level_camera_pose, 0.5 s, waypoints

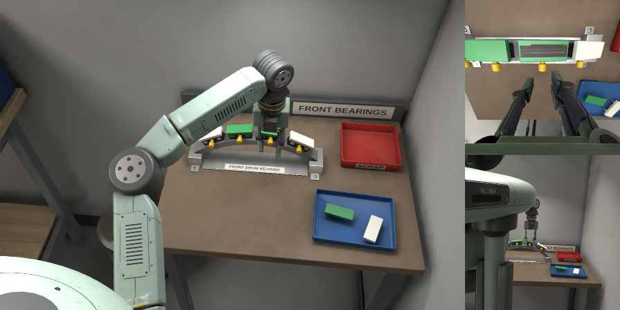R 65 852 733, 0 100 0, 99 0 -12, 32. Camera 1837, -3 77 64, 100 4 0
R516713433500600500599500488032

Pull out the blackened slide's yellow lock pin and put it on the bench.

R517715438500600500599500489032
